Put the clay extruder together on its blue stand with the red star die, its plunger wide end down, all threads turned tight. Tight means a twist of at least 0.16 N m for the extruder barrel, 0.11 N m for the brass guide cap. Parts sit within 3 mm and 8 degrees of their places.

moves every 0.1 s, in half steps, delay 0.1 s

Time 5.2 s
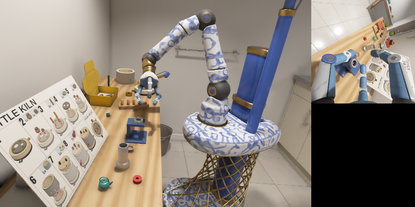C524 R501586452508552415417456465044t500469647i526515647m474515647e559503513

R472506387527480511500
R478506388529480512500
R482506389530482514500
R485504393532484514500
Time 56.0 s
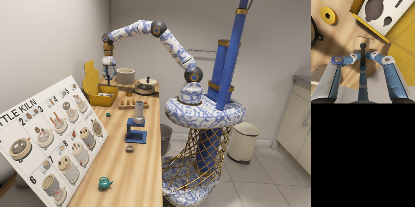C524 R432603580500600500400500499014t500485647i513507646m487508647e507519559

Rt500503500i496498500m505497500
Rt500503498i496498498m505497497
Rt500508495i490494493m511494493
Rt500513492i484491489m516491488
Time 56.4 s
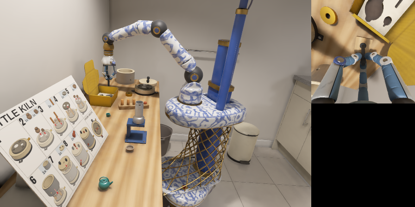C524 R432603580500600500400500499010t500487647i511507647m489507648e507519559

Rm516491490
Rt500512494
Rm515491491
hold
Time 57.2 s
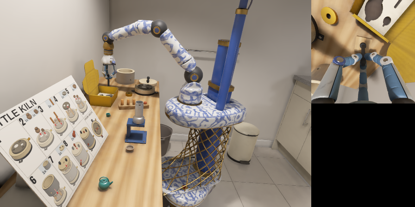C524 R432601580500600500400500499007t500489646i510506646m490506646e507519559

R505470493504492518500
R506466482505486525500
R510460471508482529500
R511456457511478530500
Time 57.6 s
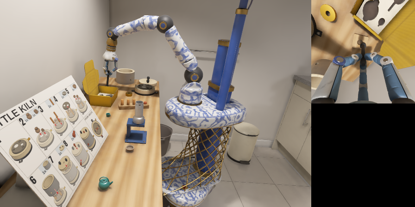C524 R432594578486599503401486491007t500489646i510506646m490506646e515512557

R514454442508476529500
R514456432507476525500
R510460422506476519500
R507466409504472511500
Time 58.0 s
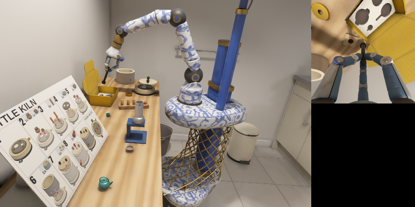C524 R434584565465594504409468473007t500489646i510506646m490506646e531503553

R507470398504468507500
R508474392503466503500
R509476390502468500500
R511476389502468498500
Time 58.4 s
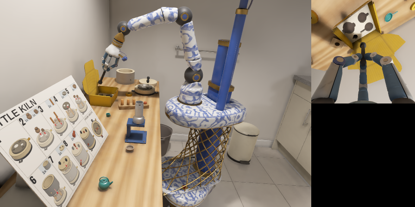C524 R436578544461592499419465453007t500489646i510506646m490506646e539500550

R513476389503466497500
R519476390504466499500
R524476391502468500500
R530474393502468498500
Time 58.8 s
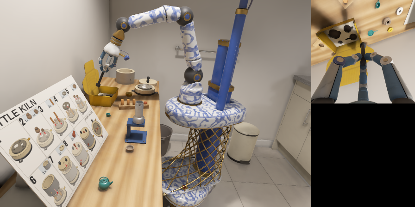C524 R439573520463592492433467434007t500489646i510506646m490506646e540500546

R535474396503468497500
R540474399503468497500
R544472401502468498500
R551470403502468500500
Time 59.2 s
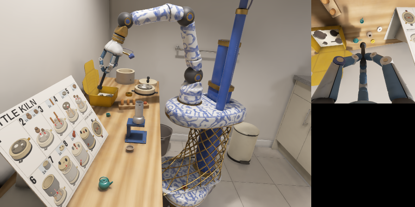C524 R448568498467593486450470419007t500489646i510506646m490506646e540500543

R556470406504468499500
R562470409504468499500
R565472412503468497500
R570472417505468497500
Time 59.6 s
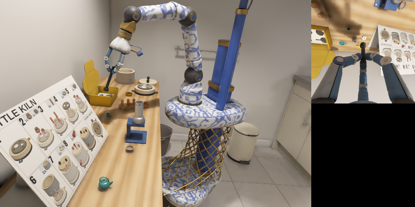C524 R460562478471594482470473409007t500489646i510506646m490506646e542500540

R573472419505468497500
R577472422507466496500
R578474426512468491500
R575478429517470486500
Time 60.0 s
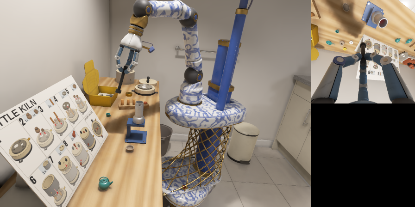C524 R474556464477595481489478403007t500489646i510506646m490506646e543501536

R564484435519472484500
R549494451521476481500
R534502466520480479500i486490491m515492491
R517510482517484482500
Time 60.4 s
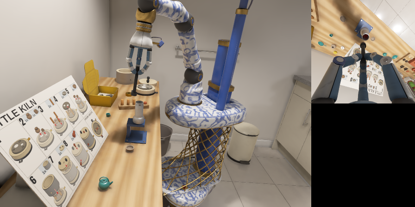C524 R489553450492599493509493401007t500489646i510506646m490506646e537506524

R507512492512490487500
R504508499
R500504500502498498500
hold
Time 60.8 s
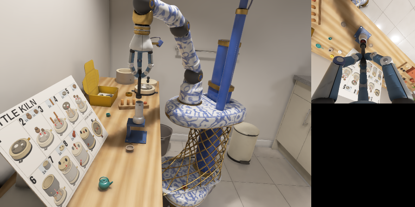C524 R491555449500600500515500401007t500489646i511506646m490506646e532512516

hold
R505510503
R507520505
R505522505
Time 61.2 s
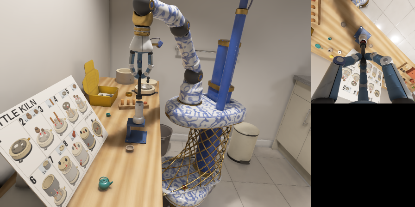C524 R491556449500600500515500401007t500489646i511506646m490506646e532512517

R502520502i485491490
R500516500
R500512500
hold
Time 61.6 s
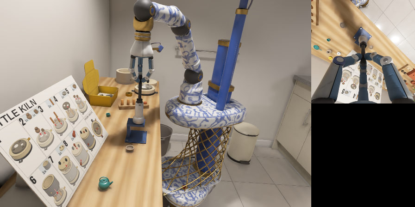C524 R492560449500600500515500401007t500489646i510506646m490506646e533511518

R500502502
hold
hold
R500516500
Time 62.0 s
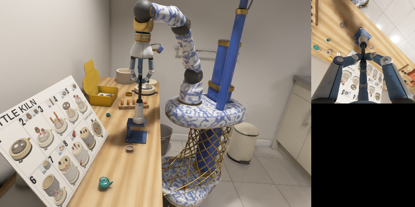C524 R492561449500600500515499401007t500489646i510506646m490506646e533510519

R500534500
R498546500
R498550500
R500550500
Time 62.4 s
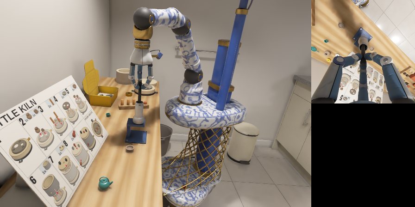C524 R492567449500600500515500401007t500489646i510506646m490506646e533510519

R500544500
R500532500500500502500
R500520500
R502510502
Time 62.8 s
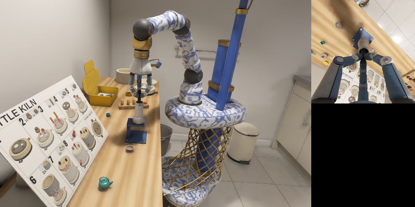C524 R492577449500600500515500401007t500489646i510506646m490506646e533510519

hold
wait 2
Rt500506497i492496496m507495496
R500498500t500499500i499500500m501500500
Ri501500500m499501500
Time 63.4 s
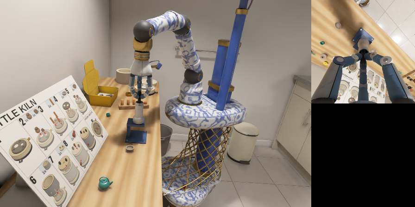C524 R492578450499600500515500401008t500488646i511506646m490506646e533510520

Rt500499500i501501500m499501500
Rt500498499i502501499m498501499
Rt500497500i502501500m498501500
Rt500493500i506503500m494503500
Ri505503501
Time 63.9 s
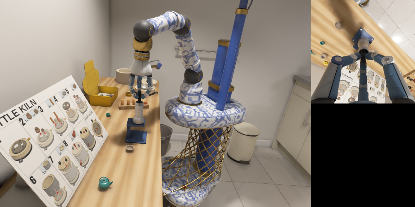C524 R492578449499600500515500401013t500485646i513507646m487508646e533510520

hold
R500498500
R500484500t500494500i505503500m495503500
R500466500t500489500i510506500m490506500
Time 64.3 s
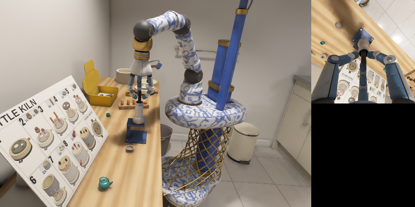C524 R492578449499600500515500401024t500479646i517510646m483510646e533510520

R499454504497500503500t500485500i514508500m486508500
R496452511490496508500
R485466534483494514500
R471488557479492519500
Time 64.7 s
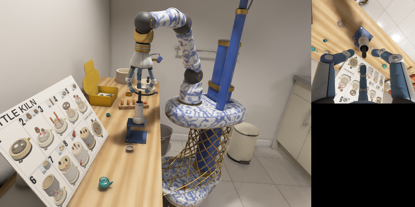C524 R492571450498600498516498401048t500467646i527516647m472516647e535508522

R456508571483492518500
R446524575489492517500
R436538575495494513500
R433544578499494513500
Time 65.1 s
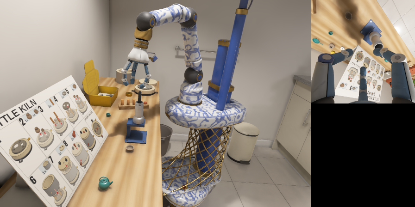C524 R483570463485598484523488404058t500464646i532518647m468519647e543501536

R433546580502496510500
R439548580504496509500
R445548585506496509500
R450546591508496509500
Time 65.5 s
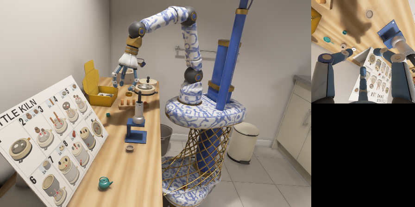C524 R469580480479596483528490405058t500464646i532518647m468519647e542500540

R457542595508496507500
R462540598507496505500
R469536603507496505500
R476534605509496502500
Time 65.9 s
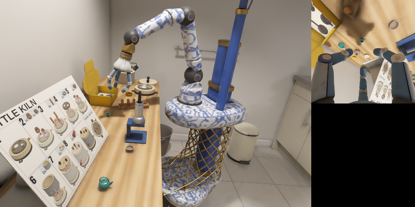C524 R459589499475596487532495405058t500464646i532518647m468519647e541500544

R484530608508496500500
R490526608510496498500
R497522609509494496500
R503518612509494494500
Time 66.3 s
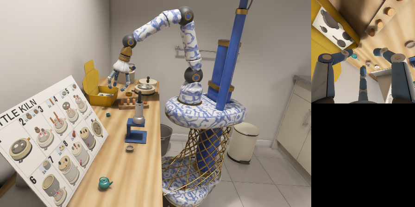C524 R455596519475596490534500406058t500464646i532518647m468519647e540500549

R512516612509496492500
R520512610508496490500
R525510609508496488500
R531510608508494488500
